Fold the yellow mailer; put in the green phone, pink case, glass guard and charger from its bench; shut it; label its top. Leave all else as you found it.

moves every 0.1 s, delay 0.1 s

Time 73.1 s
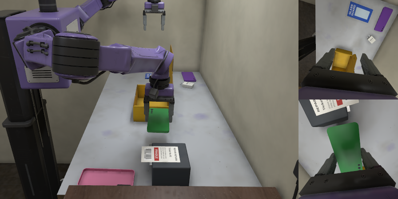C526 R506609444500600500400500506073e461532376 L505553575500600500600500506080e435518617

R484499565e536491542
R491499570500499500500e540493553
R495499573500499500500e539494560
R497498576
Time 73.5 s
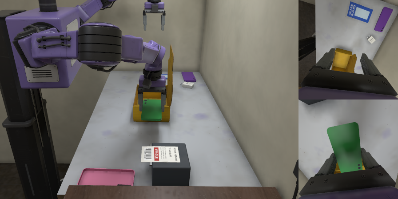C526 R502609464500600499400500504073e471529387 L505553576500600500600500506080e435518617

R498498577501499500500
R499498577e525498569
R499499577501499500500e520503570
R499501574e515507568
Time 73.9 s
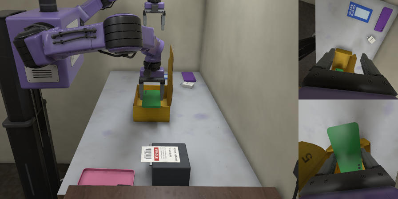C526 R502608488500600499400500503073e482527408 L505553576500600500600500506080e435518617

R499507569e510510565
R499524552e507520551
R500542534
R500555516
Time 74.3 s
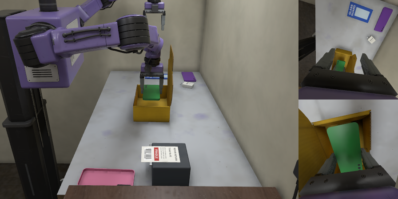C526 R502612508499600499400499503073e487530429 L505553576500600500600500506080e435518617

R500559506e502535515
R500550501
R500537500501499500517
R500521500
